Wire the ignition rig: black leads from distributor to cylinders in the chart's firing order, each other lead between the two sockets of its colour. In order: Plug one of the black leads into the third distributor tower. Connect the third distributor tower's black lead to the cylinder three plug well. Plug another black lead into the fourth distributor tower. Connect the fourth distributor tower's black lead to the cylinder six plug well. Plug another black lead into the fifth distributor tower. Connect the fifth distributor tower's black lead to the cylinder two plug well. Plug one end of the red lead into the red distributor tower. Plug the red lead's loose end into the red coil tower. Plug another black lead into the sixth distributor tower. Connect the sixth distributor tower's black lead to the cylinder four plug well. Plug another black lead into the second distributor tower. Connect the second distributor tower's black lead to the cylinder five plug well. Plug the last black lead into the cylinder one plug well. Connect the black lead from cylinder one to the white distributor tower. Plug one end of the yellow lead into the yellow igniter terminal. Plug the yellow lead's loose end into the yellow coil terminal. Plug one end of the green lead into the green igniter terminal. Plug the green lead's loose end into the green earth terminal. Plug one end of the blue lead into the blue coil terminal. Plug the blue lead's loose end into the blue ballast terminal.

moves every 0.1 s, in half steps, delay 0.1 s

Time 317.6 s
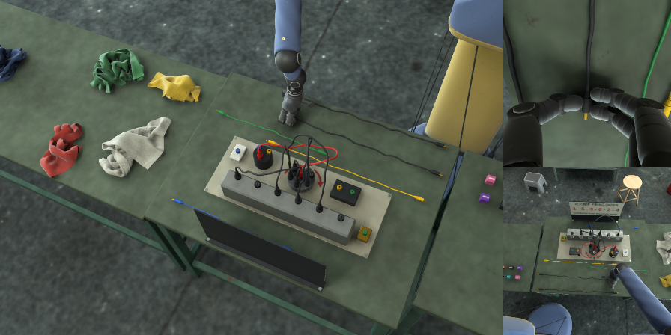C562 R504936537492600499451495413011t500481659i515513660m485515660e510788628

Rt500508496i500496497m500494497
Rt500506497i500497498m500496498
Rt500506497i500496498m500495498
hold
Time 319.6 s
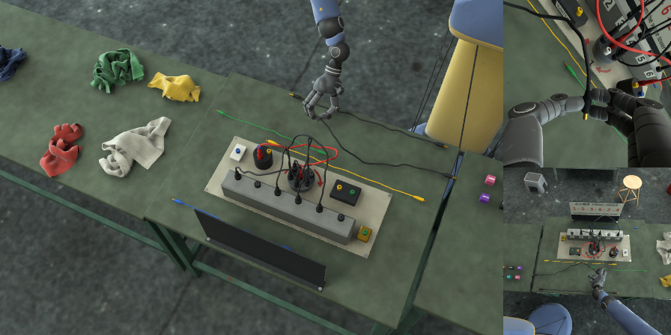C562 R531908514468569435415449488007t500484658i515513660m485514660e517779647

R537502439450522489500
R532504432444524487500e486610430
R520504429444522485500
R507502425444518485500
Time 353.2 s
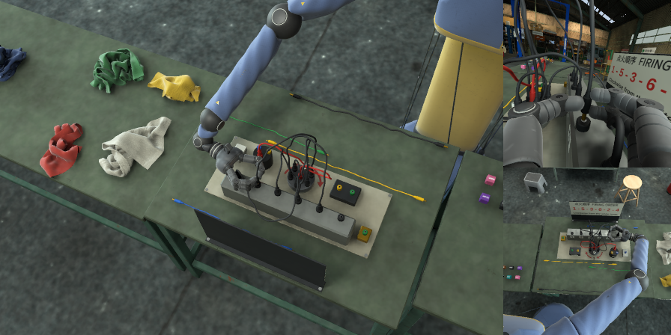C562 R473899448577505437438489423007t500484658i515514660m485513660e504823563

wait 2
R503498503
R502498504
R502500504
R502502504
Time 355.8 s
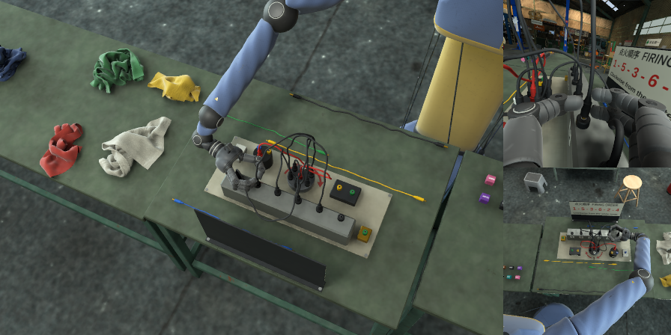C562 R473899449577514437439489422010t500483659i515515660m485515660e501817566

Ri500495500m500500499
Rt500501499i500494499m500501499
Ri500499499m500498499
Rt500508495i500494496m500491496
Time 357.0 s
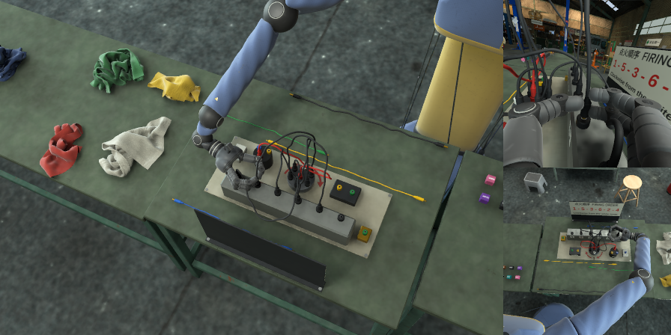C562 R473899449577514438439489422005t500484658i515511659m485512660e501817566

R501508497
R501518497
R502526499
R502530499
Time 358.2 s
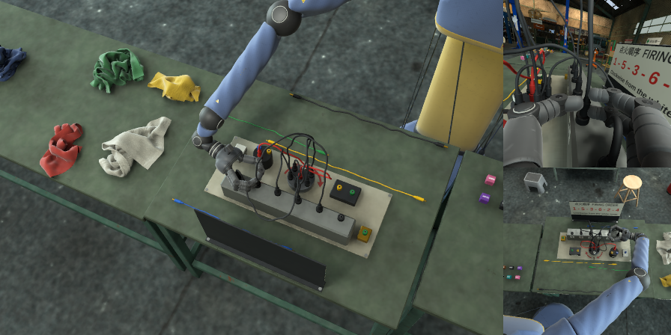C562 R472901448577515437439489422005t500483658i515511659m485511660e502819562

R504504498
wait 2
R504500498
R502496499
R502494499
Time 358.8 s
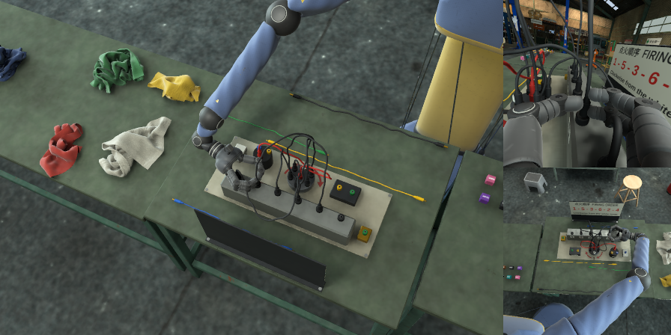C562 R472901448577515437438489422005t500483658i515510659m485511660e502819563

R504492498
hold
R502492499500500500500
hold
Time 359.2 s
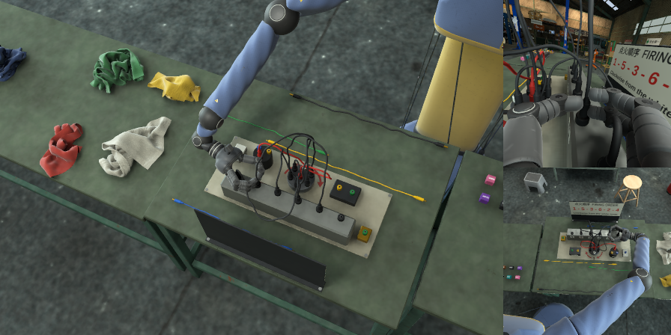C562 R472901448577514437438489422005t500483658i515510659m485511660e502818564

hold
R502498499
R502504499
R504502498t500514492i500491495m500490494
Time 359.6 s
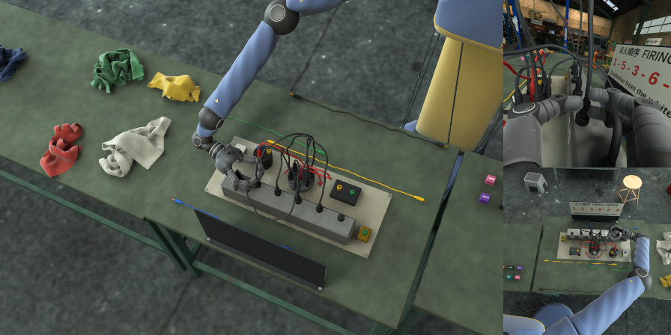C562 R472901448577514437439489422005t500483658i515511659m485511660e502819563

R504498498t500504497i500501498m500500498
Rt500497500i500507500m500507500
R502498499t500496500i500508500m500508500
R496494506i500508501m500508501
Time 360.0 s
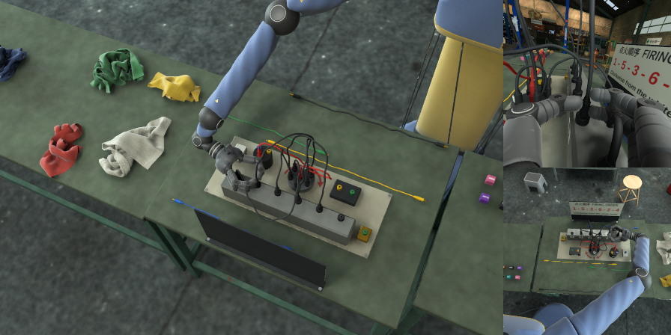C562 R472901448577514437438489422013t500480658i515516659m485516659e502819563

R489488511t500498501i500504501m500506501
R482484519i500501501
R479484522t500500501
R487488516t500501500i500499500
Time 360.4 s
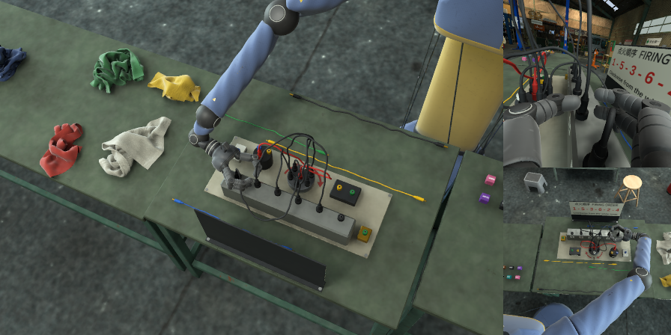C562 R468900451577514438439489422020t500478659i515520660m485522661e502818563

Rm500499500
Rm500498500
Rm500497500
Rm500497499
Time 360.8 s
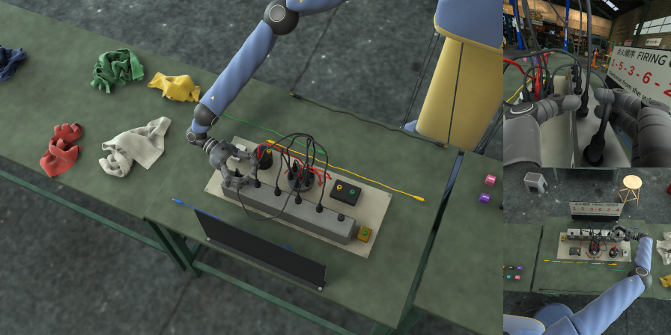C562 R467899452577514438439489422019t500479659i515519660m485522661e502818563

Rt500495500i500505500m500502499
R502494499t500486501i500513500m500512499
R499492498t500483503i500517503m500519502
R498490496m500519502
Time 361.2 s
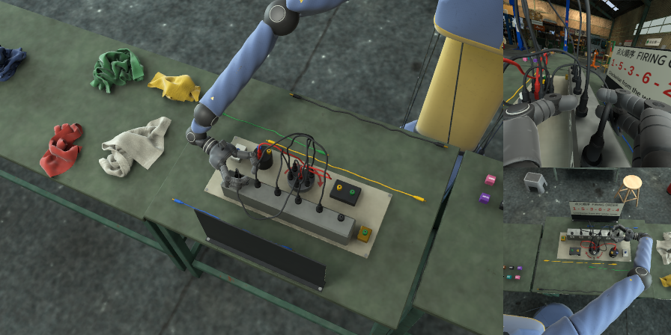C562 R467899452577514438439489422039t500468660i515529661m485531661e502818562

R500490496m500515502
R500490496
R500492496m500504501
R500492496m500500501
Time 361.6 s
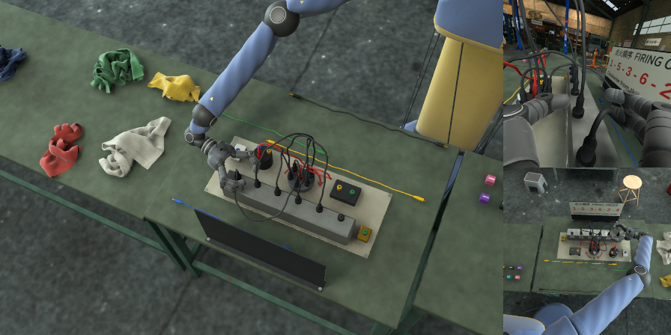C562 R466898450577514438439489422056t500462662i515536663m485545663e502817560

R500490496m500498501
R498486496m500496500
R498482496m500495500
R500478496m500495499
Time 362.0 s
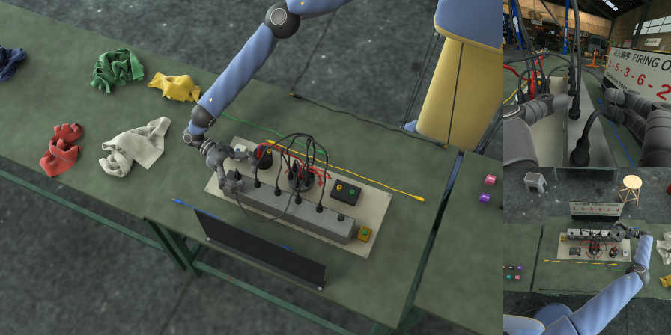C562 R464896449577514438439489422055t500462662i515536663m485542664e502817559

R501478497m500495499
Rm500496499
R504492500m500498500
hold
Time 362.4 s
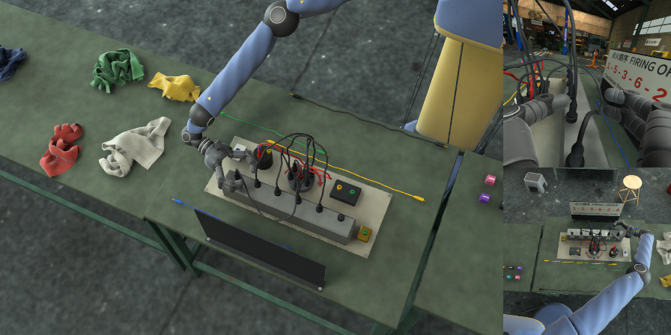C562 R464894448577514438439489422053t500462662i515536663m485537663e502815559

hold
hold
hold
R506494504
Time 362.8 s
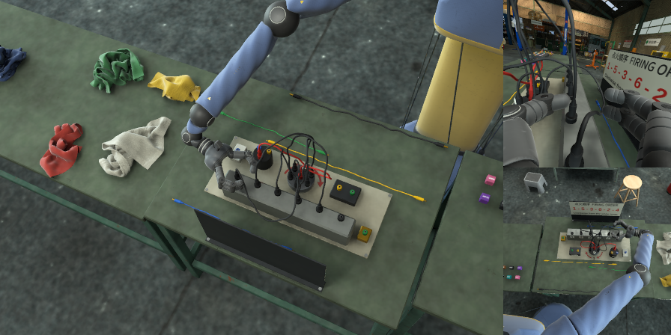C562 R464894448577514438439489422053t500462662i515536663m485537663e502815559

hold
hold
hold
R492480512t500508497i500493497m500492497
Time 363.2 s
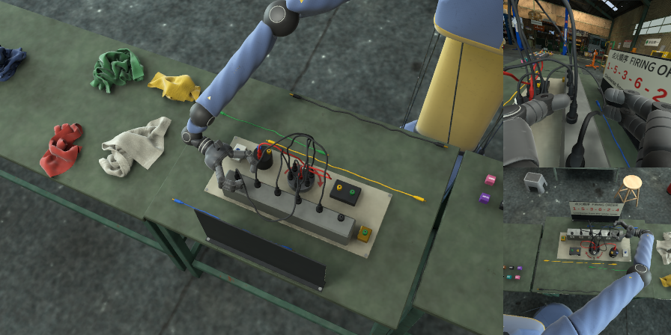C562 R464893448577514438438489422053t500462662i515536663m485537663e501815559

R478464525501500502500t500512497i500488497m500488497
R464452537504500505500t500511497
R458442548505500507500i500490499m500489499
R463438568504498514500t500505500m500495500
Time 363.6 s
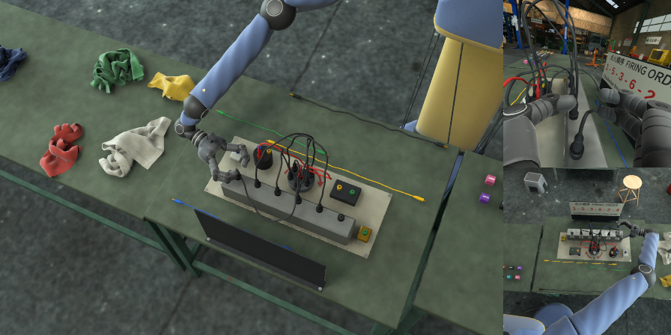C562 R456885456576518438439489422029t500473659i515525660m485525660e498807565

R478444587504496520500t500505500i500495500m500495500
R498456592505496522500t500503500i500496500m500497500
R515472583504496524500t500502500
R522480578504494524500t500498500i500499500m500499500
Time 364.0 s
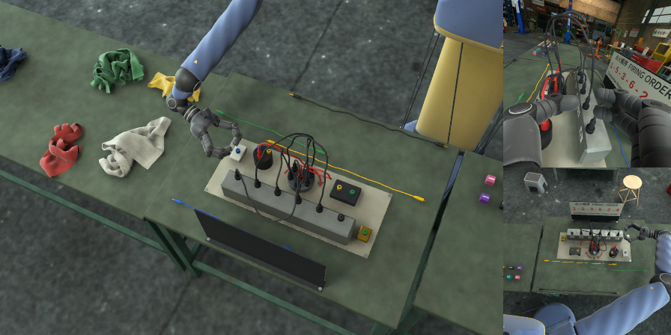C562 R454876474573532440443481420020t500477659i515519660m485520660e491787587

R528486577504492524500t500502499i500497499m500497499e494432552
R532490575504492524500t500502500i500499500m500499500e497440549
R540492579505490526500t500503499i500498499m500498499e500448552
R557498582501486532500t500502500i500501500m500501500e506458569
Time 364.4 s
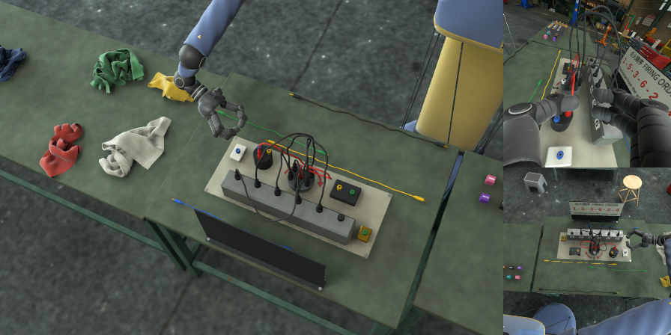C562 R460875491569546444451473417017t500479658i515518660m485518660e491773604

R578502586497478540500t500501500e515476587
R596506577495472544500e517486591
R608510561491466545500e521492585
R616514542486460545500e522494567
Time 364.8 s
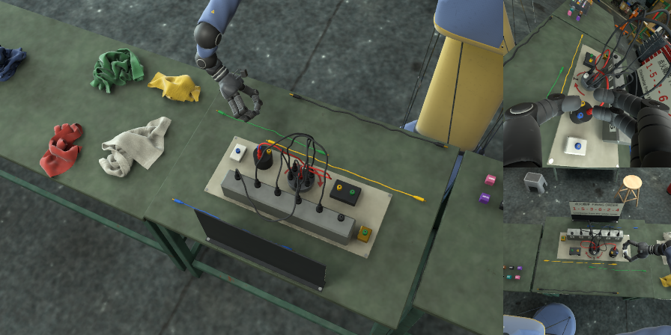C562 R479877508560564452478456413017t500480658i515519660m485519660e496769629

R622520531486458543500
R622520520484456539500
R622520516485454537500
R621520509485454537500
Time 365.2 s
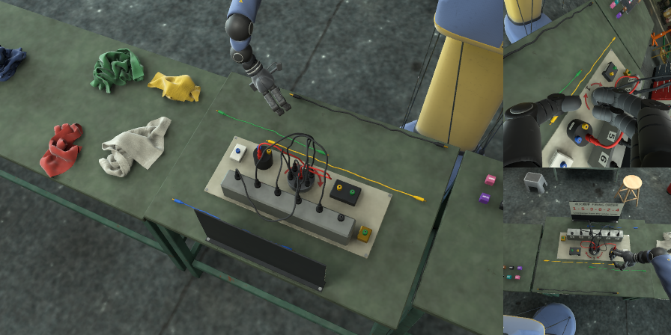C562 R505883513551577462522446419017t500480658i515519660m485519660e500769641

R620522506484454535500
R623522502485450532500
R623522498485450530500
R621524494486450528500e486492462
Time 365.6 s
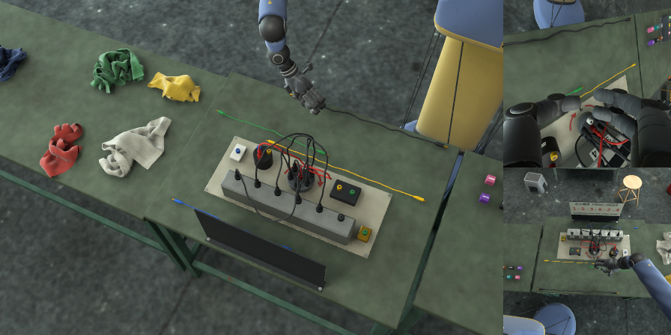C562 R531889514542585470562448441017t500480658i515519660m485519660e500770639

R623524493488448527500
R620522490489450524500
R622524490489448524500
R619524489490446524500e472494392
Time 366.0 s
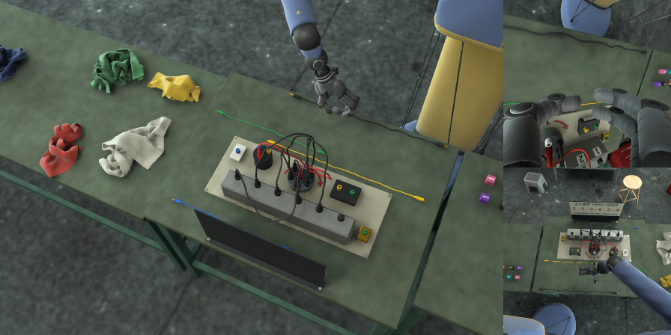C562 R558895512535591478589460476017t500480658i515519660m485519660e494769622

R617524489492448521500e477494373
R612524487491450519500
R605522490494452518500
R598520491495456515500
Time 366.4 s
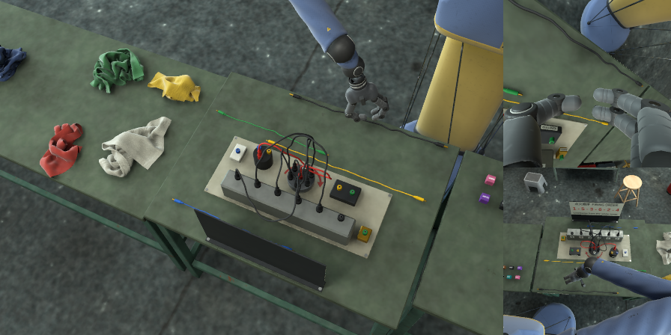C562 R581901509528595485596474514017t500480658i515519660m485519660e490769590

R592520491495458513500
R590522492497458512500e517546376
R589522490497458514500e520576387
R592522491498458512500e532596395
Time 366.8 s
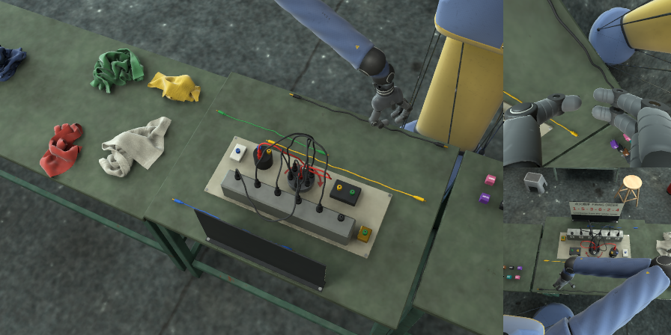C562 R601907507522597490588485545017t500480658i515519660m485519660e494780560

R590522492498458512500e540604400
R586522492498460512500e547598402
R583524491500462511500e553572390
R580524490499462509500
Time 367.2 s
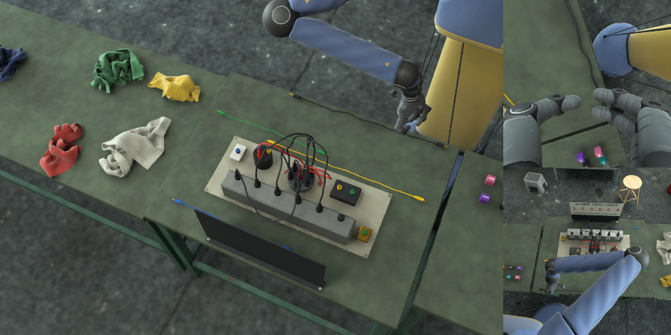C562 R620912505516599495571492570017t500480658i515519660m485519660e505800534

R580526490501462508500
R581530492502462510500
R574536495501464508500
R561548496502470506500e566538431
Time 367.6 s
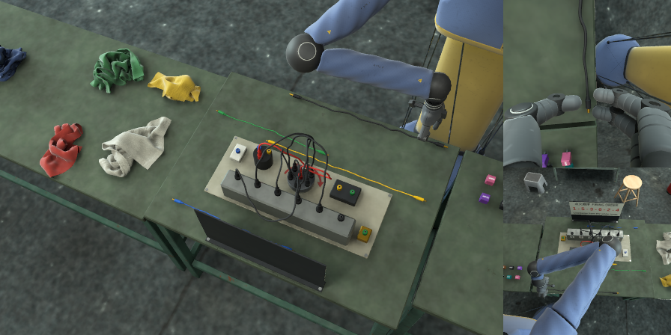C562 R636920503511599500548495588017t500480658i515519660m485519660e523809508

R540554498502480504500e545538463
R517550499501490502500
R505534502
R501514502
